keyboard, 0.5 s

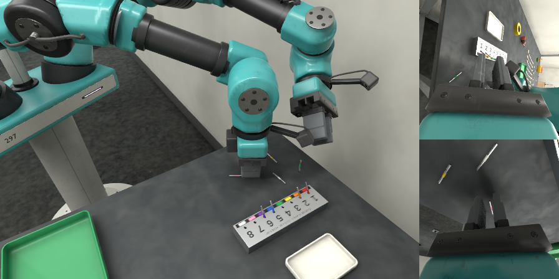R 60 439 431, 1 100 0, -5 0 -100, 17. L 189 362 430, -6 50 -86, -63 -69 -35, 17. Camera 467, -4 64 77, 100 6 0

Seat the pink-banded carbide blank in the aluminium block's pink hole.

R> f15
